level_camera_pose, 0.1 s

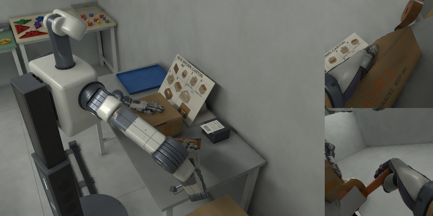R 112 940 988, 8 17 98, -35 -92 18, 0, tips -7 44 115, 23 48 121, 5 51 120, -10 43 56, -22 42 51. L -79 1087 1370, 45 89 -9, -89 45 8, 28, tips 51 -105 75, 27 -143 98, 4 -153 102, -17 -145 98, -40 -123 86. Base. Camera 1154, 0 59 80, 100 0 0
R528735497508517598465408518000t500500500i500500500m500500500r500500500l500500500 L480772593545589491411545508028t500500500i500500500m500500500r500500500l500500500 B500500500

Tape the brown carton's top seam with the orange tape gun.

R529735500493519598471406516000t525528489i497490496m500488495l501499501 L479776592539592490409540508025t502501500i500501502m500506506r501511511l500503504
